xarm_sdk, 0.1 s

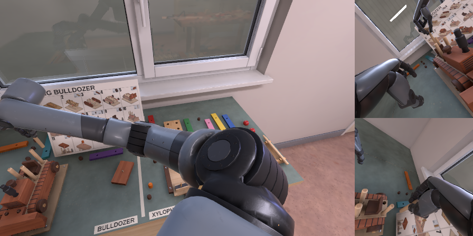R 761 -133 195, 7 -1 -100, 97 24 6, 1, tips 17 37 123, 24 54 125, 6 55 124, -14 43 57. L 742 123 126, 24 -23 -94, -68 65 -34, 35, tips 17 -11 123, 27 -81 125, 6 -44 75, -13 -41 67. Base. Head -58 42. Camera 95 -71 637, 39 -63 -67, -85 -53 0
right.set_servo_cartesian([761.3, -132.7, 195.4, 176.3, 1.6, 104.0])
right.set_gripper_position(8)
right.move_thumb(16.6, 36.8, 123.1)
right.move_index(24.1, 53.7, 124.6)
right.move_middle(5.6, 54.6, 124.5)
right.move_ring(-13.6, 42.9, 56.8)
left.set_servo_cartesian([742.1, 122.6, 126.0, -160.3, -0.3, -133.5])
left.set_gripper_position(307)
left.move_thumb(17.2, -10.9, 123.2)
left.move_index(26.6, -80.6, 125.0)
left.move_middle(5.6, -43.7, 74.5)
left.move_ring(-13.1, -40.6, 66.9)
base.move(0.0, 0.0, 0.0)
head.move(-57.9, 41.9)

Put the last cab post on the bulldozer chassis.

right.set_servo_cartesian([771.8, -107.3, 195.2, 175.6, 1.5, 105.3])
right.set_gripper_position(0)
right.move_thumb(18.2, 55.8, 116.1)
right.move_index(23.1, 43.3, 120.4)
right.move_middle(5.6, 44.5, 119.4)
right.move_ring(-13.5, 43.0, 56.8)
left.set_servo_cartesian([741.9, 122.6, 126.2, -160.3, -0.3, -133.5])
left.set_gripper_position(311)
left.move_thumb(16.8, -10.4, 123.2)
left.move_index(26.2, -80.2, 124.9)
left.move_middle(5.6, -43.3, 74.9)
left.move_ring(-13.2, -40.6, 67.0)
base.move(0.0, -0.2, 0.0)
